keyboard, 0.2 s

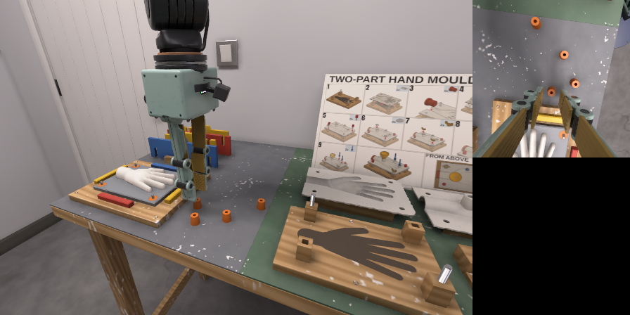R -99 249 414, -1 100 1, -40 0 -92, 34. Camera 308, -1 41 91, 100 2 0

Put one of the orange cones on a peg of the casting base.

> d1 f1 s1
